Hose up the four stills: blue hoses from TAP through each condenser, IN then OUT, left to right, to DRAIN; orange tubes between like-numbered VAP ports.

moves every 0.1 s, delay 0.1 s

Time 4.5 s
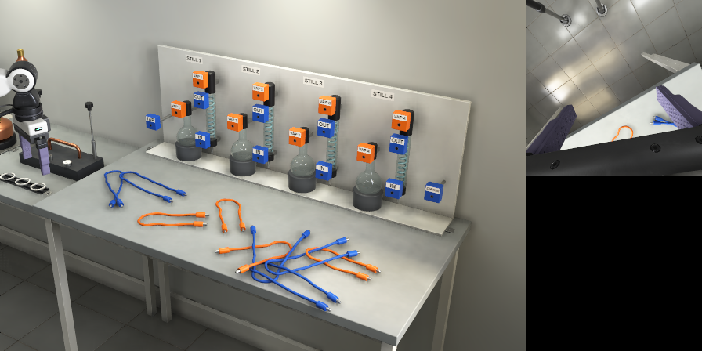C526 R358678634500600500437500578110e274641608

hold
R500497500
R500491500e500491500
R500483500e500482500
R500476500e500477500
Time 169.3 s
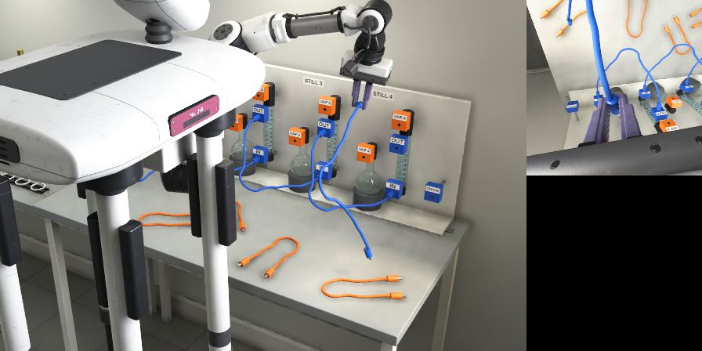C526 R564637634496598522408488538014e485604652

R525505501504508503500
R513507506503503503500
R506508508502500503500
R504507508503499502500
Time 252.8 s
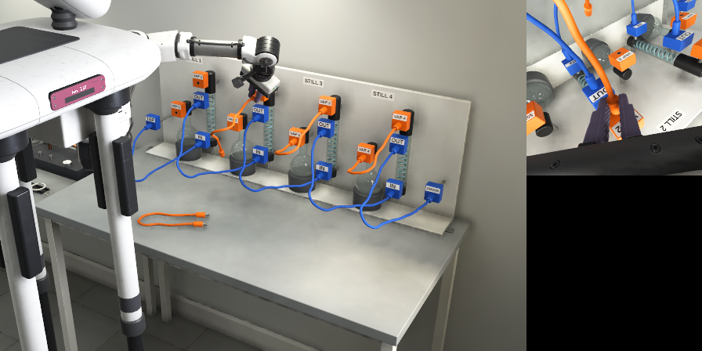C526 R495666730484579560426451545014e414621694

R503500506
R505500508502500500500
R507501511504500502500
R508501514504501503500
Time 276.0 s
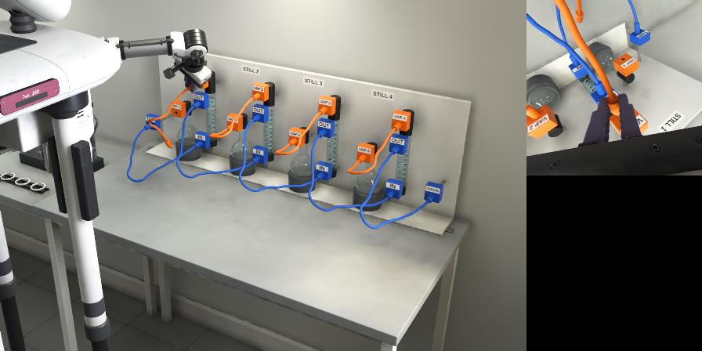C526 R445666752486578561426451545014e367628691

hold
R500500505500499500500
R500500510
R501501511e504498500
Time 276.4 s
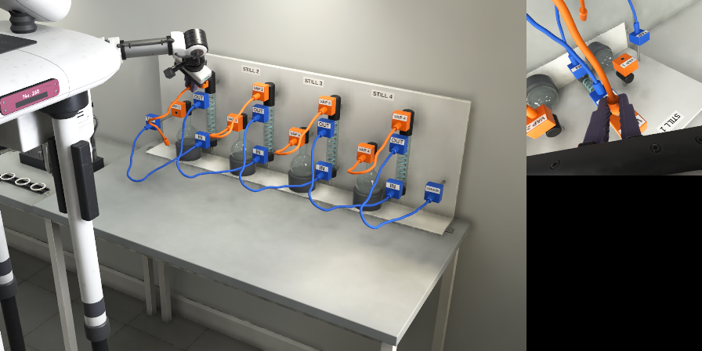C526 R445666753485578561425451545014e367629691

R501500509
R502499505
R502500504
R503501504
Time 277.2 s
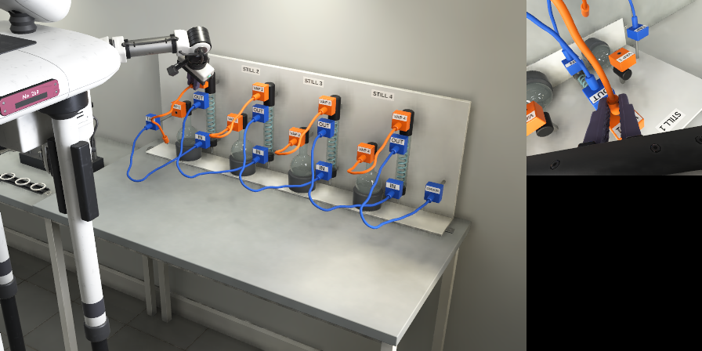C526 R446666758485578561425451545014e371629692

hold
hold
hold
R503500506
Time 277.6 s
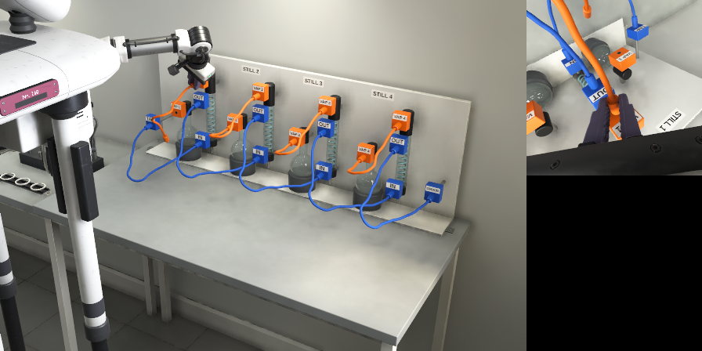C526 R447666759485578560425451545014e372629692

R505500508502501500500
R506501511504501502500
R508501514505501503500
R508501514501501497500
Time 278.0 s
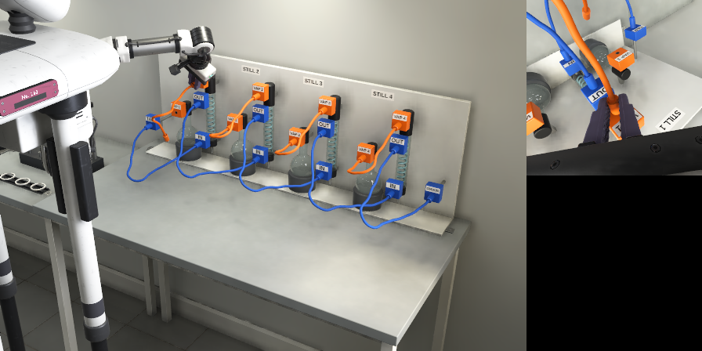C526 R447666759482577561427448544014e373629692

R506501511497501490500
R506501511499502493500
R506500511504502500500
R506500511505502502500
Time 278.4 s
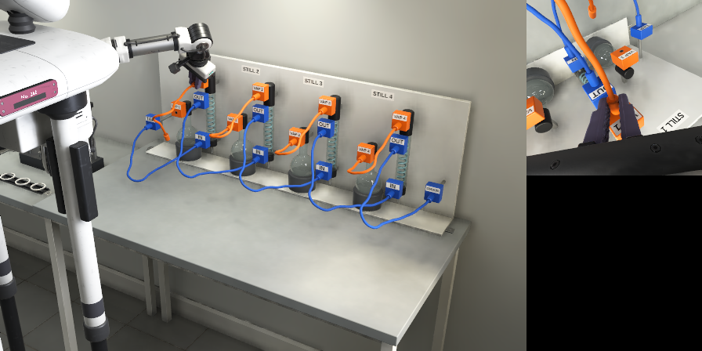C526 R447666760486580558424454545014e373630693

hold
hold
hold
R502500504e494497498
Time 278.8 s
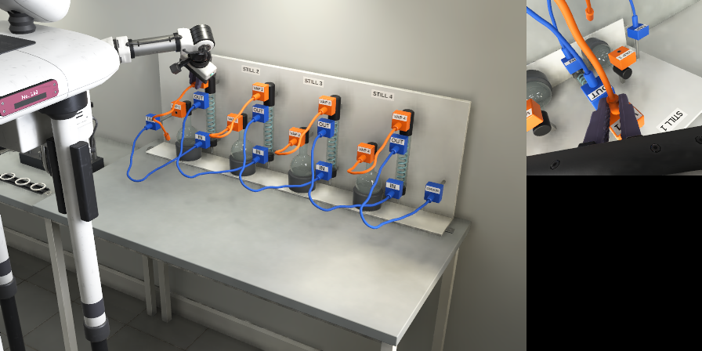C526 R447666760484579559425451545014e374630693

R499500499e490496497
R499500498
R499500498
hold
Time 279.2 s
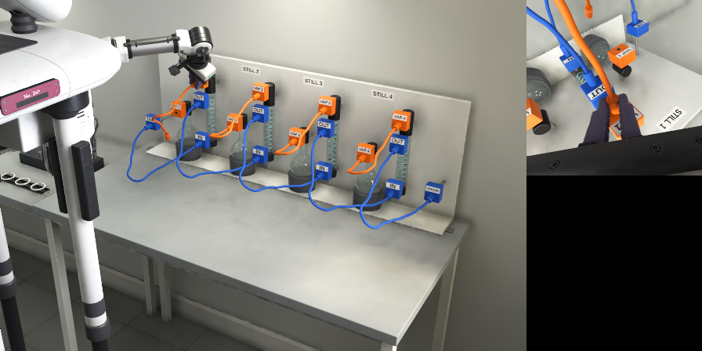C526 R447666760486578561425451545014e372629692

hold
R499500498500500500518
hold
hold
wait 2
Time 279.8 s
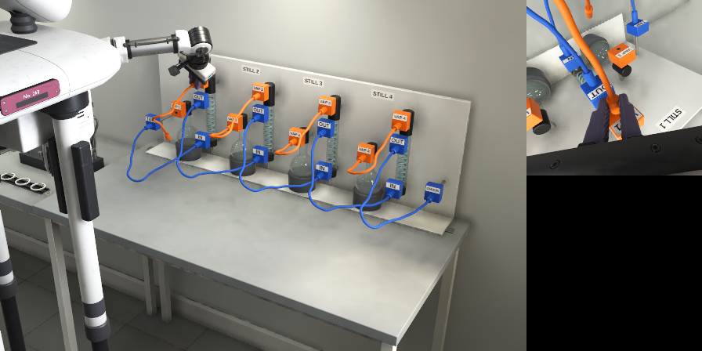C526 R447666760486578562425451545021e372629692

hold
hold
R500495494
R500486485
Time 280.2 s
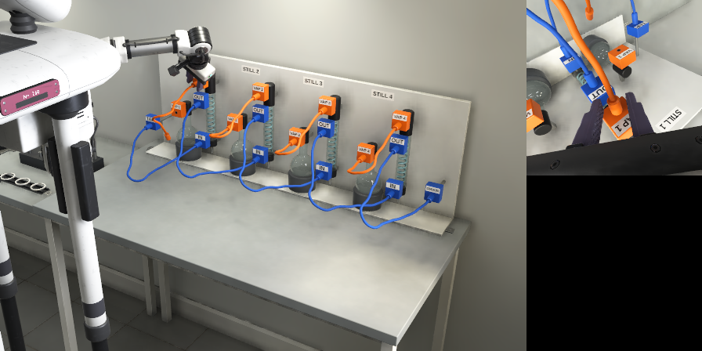C526 R447666759486578561425451545032e371629692

R492484474496497500500
R479490464491494499500e483491493
R468499462488491497500e474495492
R462507463486489496500e469503492
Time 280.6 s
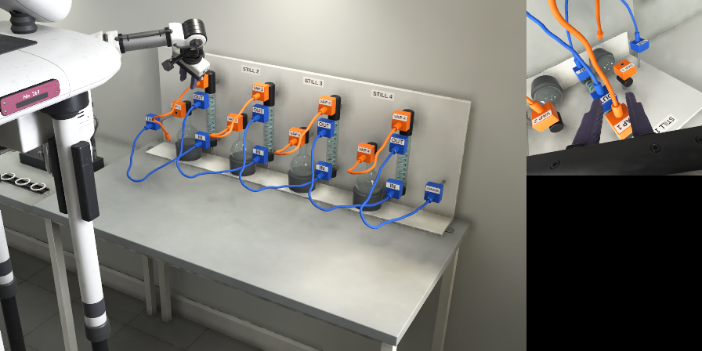C526 R442661747484582554422456544032e367626690

R460513465484488496500e467509492
R459514465484488496500e465508489
R458513465484488495500e463499483
R458513465485488494500e460499479
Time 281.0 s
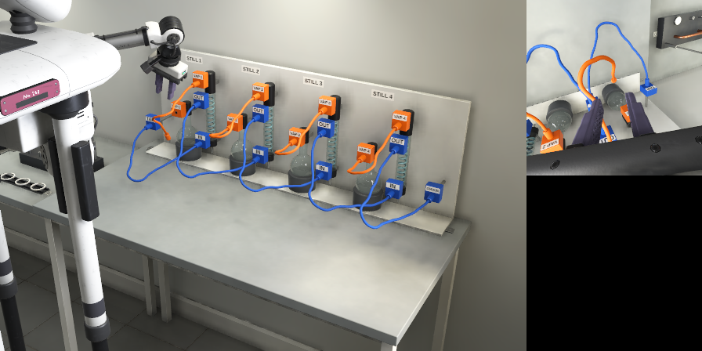C526 R425666731483593532412471538032e353628686

R462513470485488493500e462508481
R467514478485488492500e468506481
R472514489485488492500e475505484
R478514499486488492500e483510491
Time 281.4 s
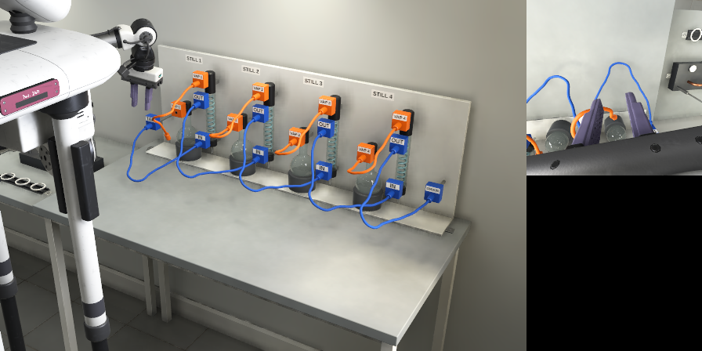C526 R409671720490599509404488526032e337629677

R486514511486489491500e492517500
R492515523487489490500
R499515534488488490500
R504514542488488490500
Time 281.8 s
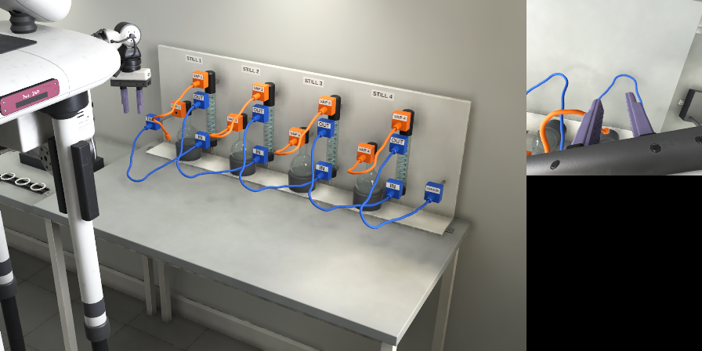C526 R404677727505599488401506510032e333635676

R508514548489489490500
R509515551490489489500e535518525
R510516550490489488500e538517522
R511517547491488488500e542517521
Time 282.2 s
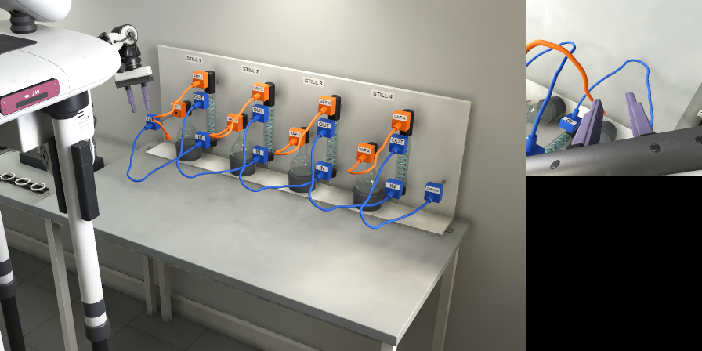C526 R407683748524593474403523491032e344645686

R515522536492488488500
R519527522493488487500
R520528508494490488500
R518526498495492491500
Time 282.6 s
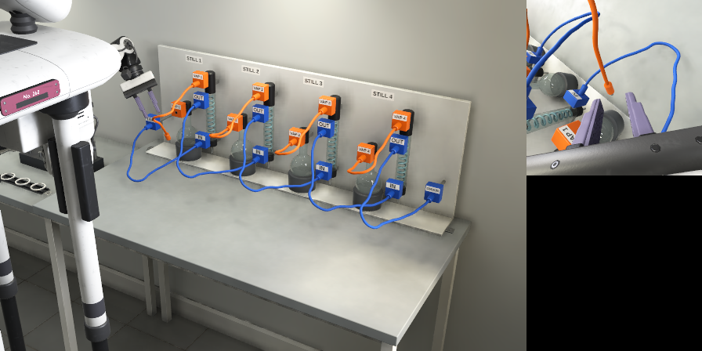C526 R413694761546583468412538471032e359654693

R512517496497495494500
R505507498499497497500
hold
hold
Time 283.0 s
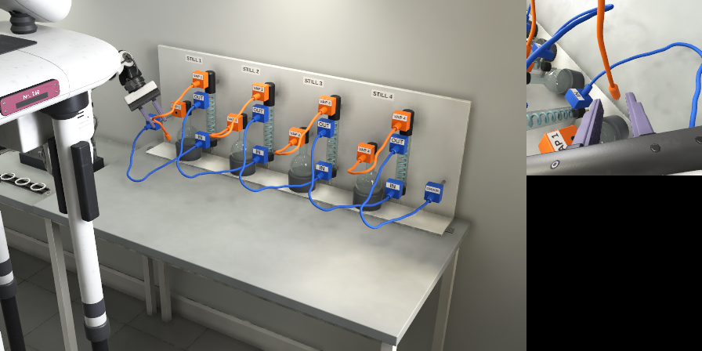C526 R417700760555578469418543463032e358662693

R500500500
hold
R503505498501501501500
R508511496501501502500
R511516494501501503500e499504499
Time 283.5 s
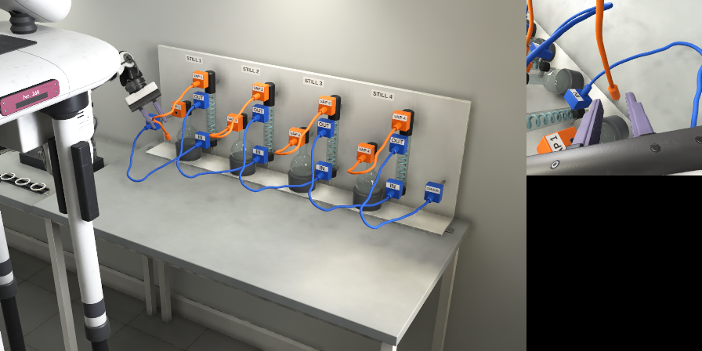C526 R418701759554579469417543464032e357662693

R512519494e498505498
R510517494501500501500
R508513495501500501500
R505507497
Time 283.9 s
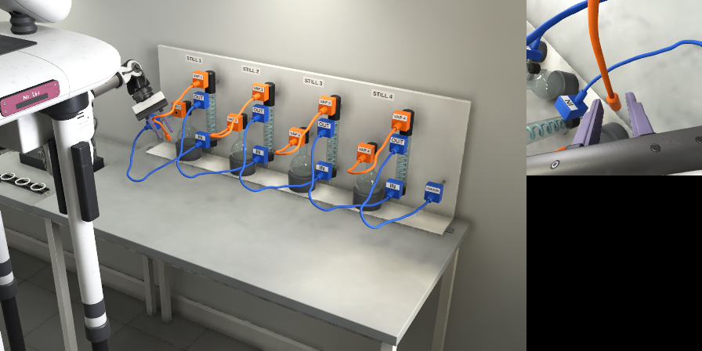C526 R423708757551580470416541465032e357665692

hold
hold
R500500500500500500468
hold
hold
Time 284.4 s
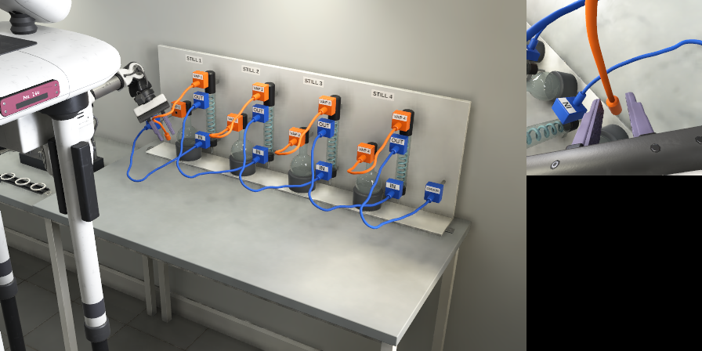C526 R424710756551581470415540465032e356666692

hold
hold
hold
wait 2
R499498500504503502500
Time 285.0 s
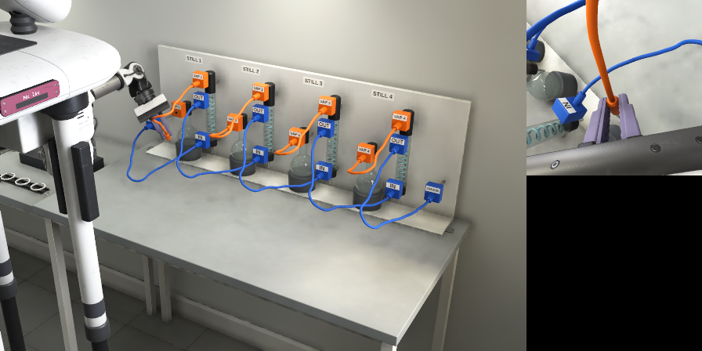C526 R424710756551581470415540465014e356666692

R498496500507506505500
R498494500510508507500
R498493499512509508500
R497493499514510509500
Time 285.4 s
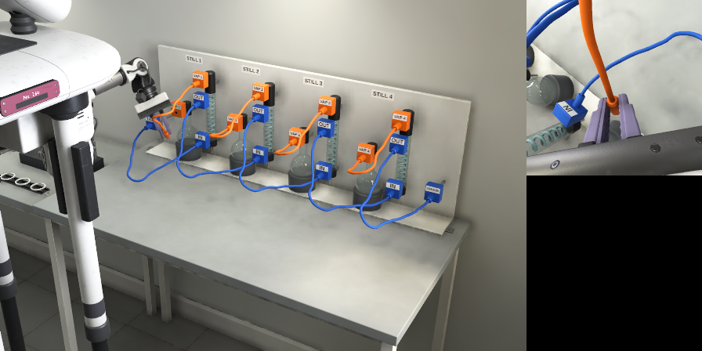C526 R423708756541588476410537478014e356663692

R497493500514510508500
R498492500514510507500e491485497
R498493500514510506500e488485494
R498493500515510505500
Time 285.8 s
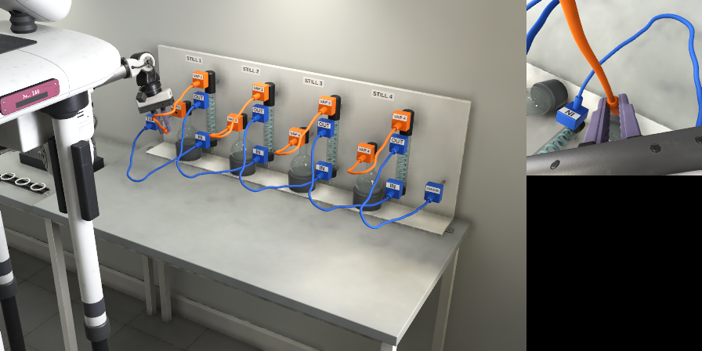C526 R422704756528596490404528499014e352657691

R498494500515510504500
R498492501515510504500
R499493501515510503500
R500493502516510503500
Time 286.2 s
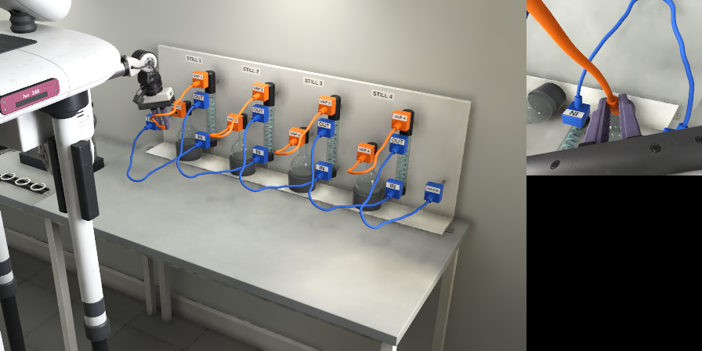C526 R421702756521597509404519519014e346652688

R500493503516511502500
R500493504516510501500e485495491
R501494505516510500500e486495491
R503494507515510499500e488499492
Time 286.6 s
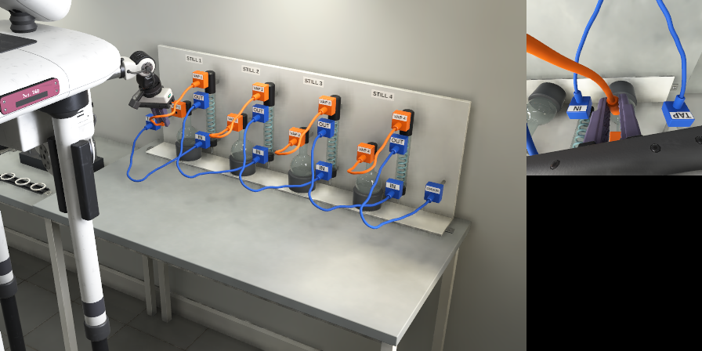C526 R422698757521593529408509537014e340650684

R504495510515510499500e489505493
R507496515512508499500e496507498
R508498517509505499500e504504503
R506500511505503499500e504503503
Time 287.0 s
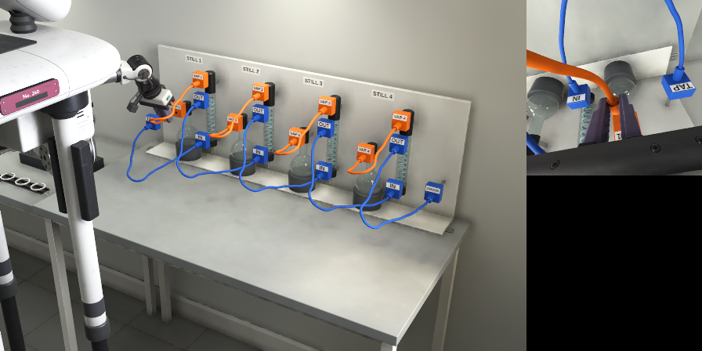C526 R424696763527586543413502550014e337651682

hold
R500500500
hold
hold
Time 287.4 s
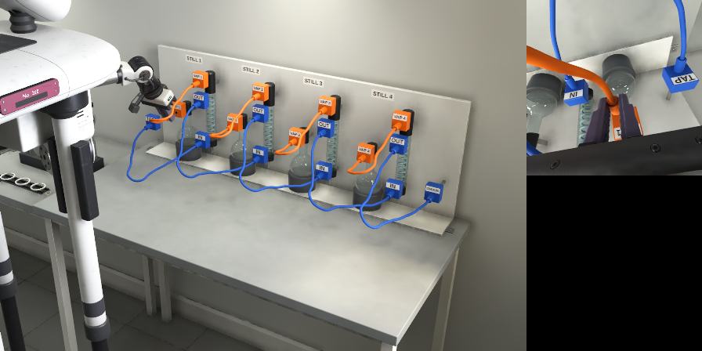C526 R425697764528585546414500551014e337652683

hold
R500499505
R500499510
R501500510499500500500
R502500508
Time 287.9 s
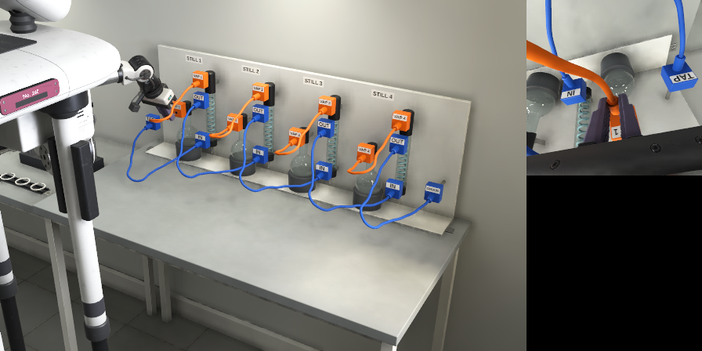C526 R425696767528585545414501551014e339652683

R502500506
R502500505
R502500505
R503500505
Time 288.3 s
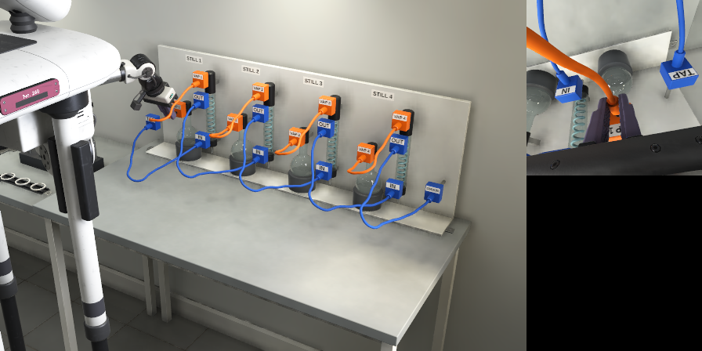C526 R425696769528585545414501551014e341653685

R504500505
R504501507
hold
hold
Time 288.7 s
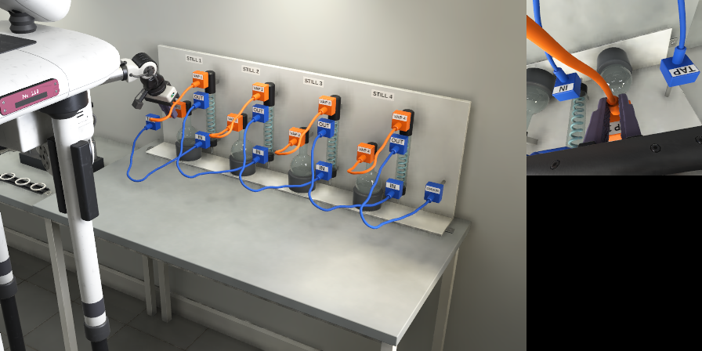C526 R426696771527585544414501551014e343653686

R504501506
R505501508502500500500
R507501511504500503500
R508501514505500504500
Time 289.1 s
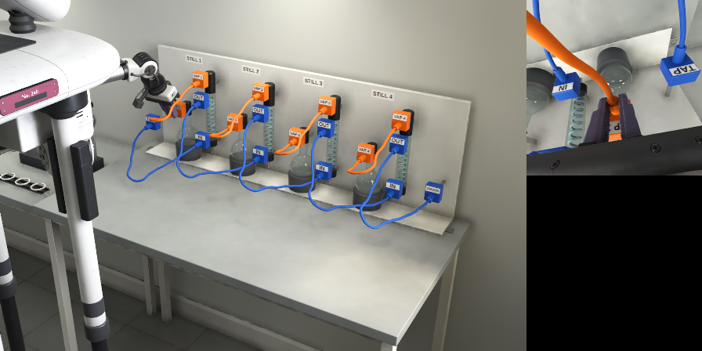C526 R427696771527586544414501551014e344653686

R507501512500500497500e506501503
R507501511497500489500e502509502
R506501511500500493500
R506500511504500501500
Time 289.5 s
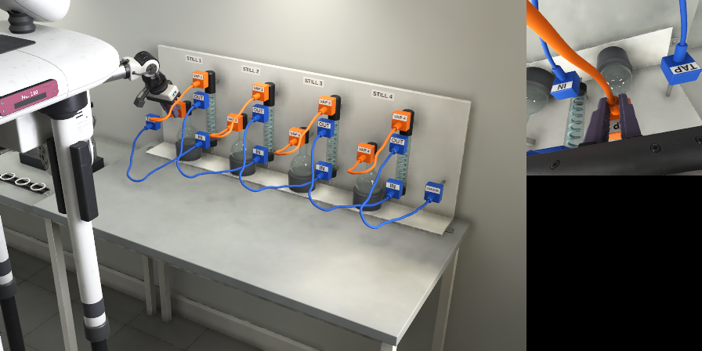C526 R427696772529586542414504551014e345653687

R506500511505500503500
hold
hold
R503501505
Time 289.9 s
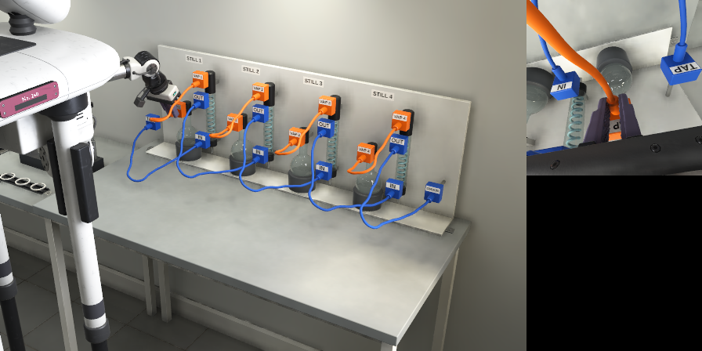C526 R427696772526587543414501551014e346652687

R500501500
R500501499
R500500499
hold
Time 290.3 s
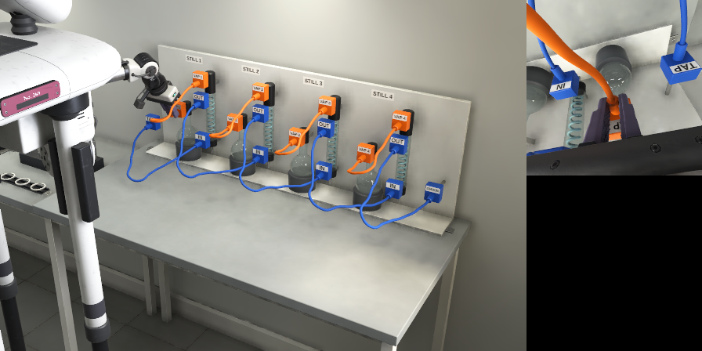C526 R427696772527585545414500551014e344652686

hold
R500500499500500500518
hold
hold
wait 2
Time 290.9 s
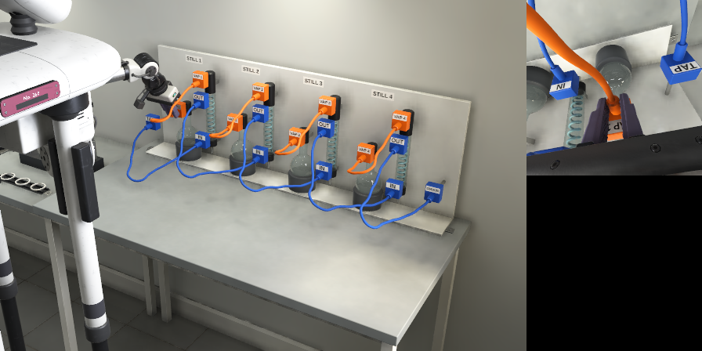C526 R427697772527585545414500551024e344652686

hold
R497495496
R493486490
R488477481499500500500e483487489
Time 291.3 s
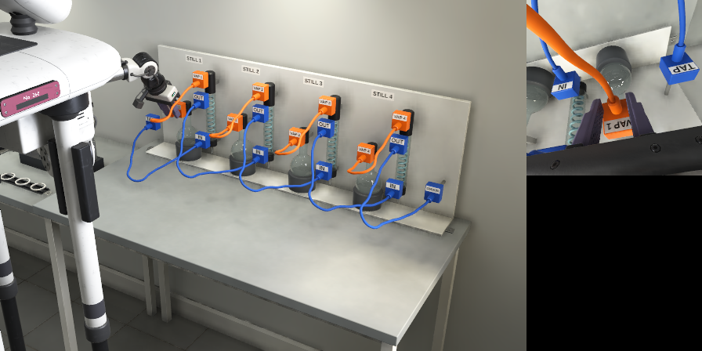C526 R426695771527585545414500551032e343652686

R483471471498500501500e479481485
R478471464496500502500e476479481
R473474460494500503500e475481478
R468476459493500504500e475482476
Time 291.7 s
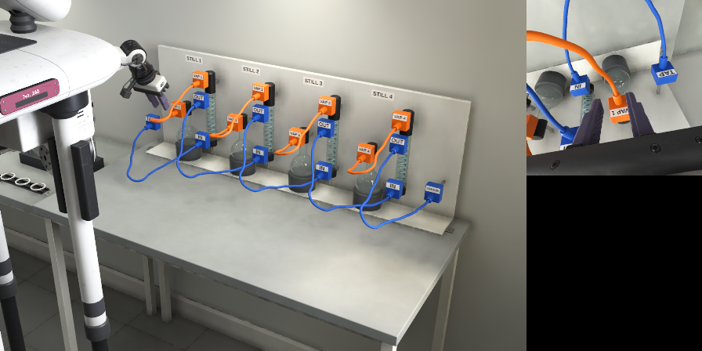C526 R418683758525587542414501551032e334645680

R465479459493500504500e475484474
R464480460493500504500e475486472
R463481460492501504500e477487471
R462482460492501504540e478490470
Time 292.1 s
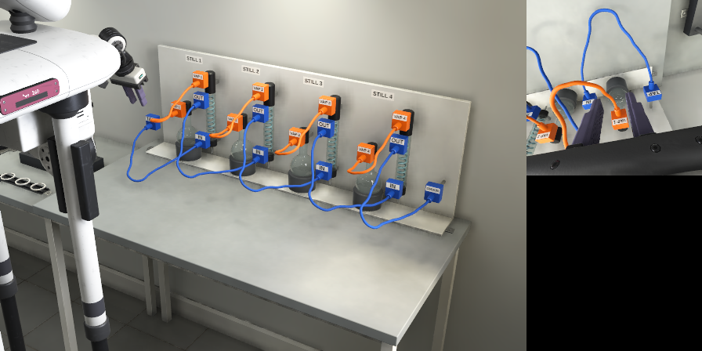C526 R404674740520592533414501551032e323638668

R462482460493500504540e479490468
R462481459493500505540e480490467
R462481459492500505540e482490467
R465483463493500504540e485492469
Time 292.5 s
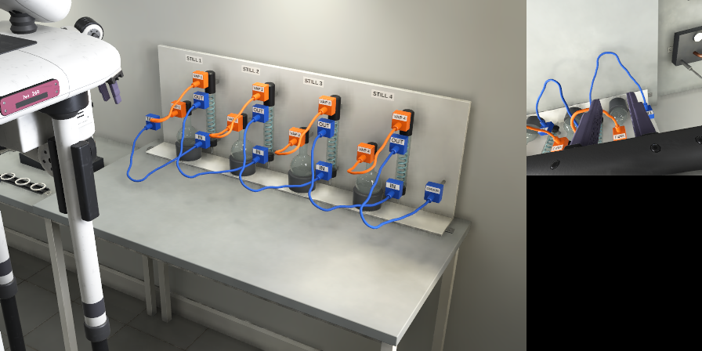C526 R387666722514596524414500551042e314634654

R470486469494500503540e488494472
R480490479496500502540
R491495490497500501532
R498499498
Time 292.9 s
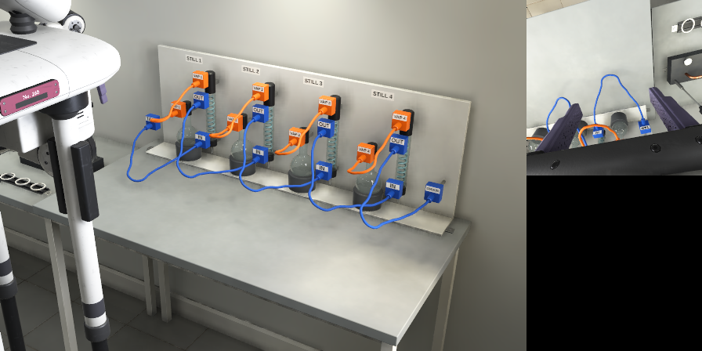C526 R377660710511598517414501551099e308631642

hold
hold
hold
hold
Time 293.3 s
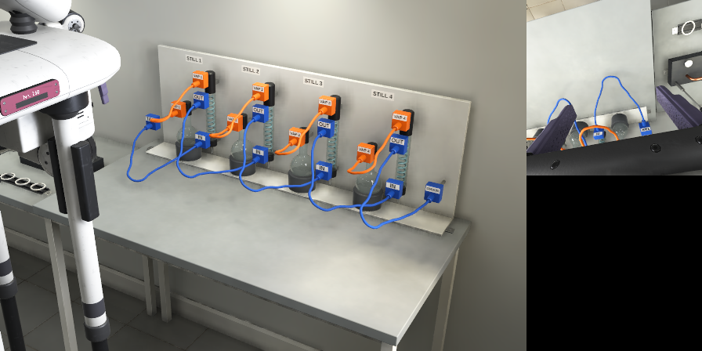C526 R377661710511598516414501551110e308631642

hold
hold
hold
hold
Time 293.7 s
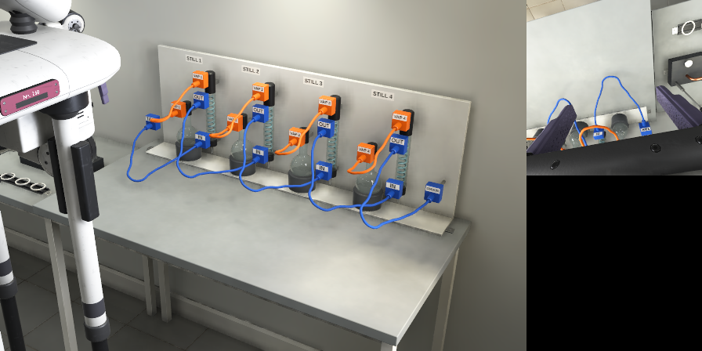C526 R377661710511598516414501551110e308631642

hold
hold
hold
hold
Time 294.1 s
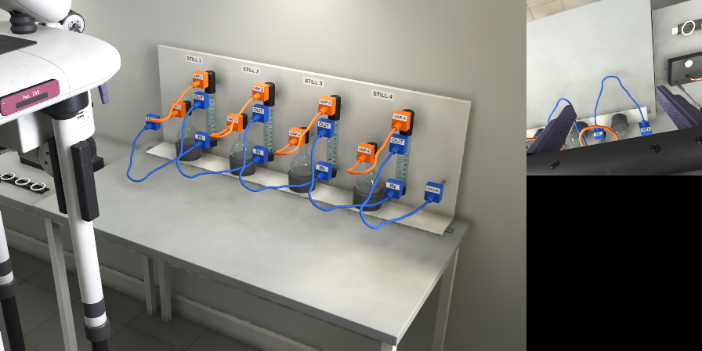C526 R377661710511598516414501551110e308631642

done
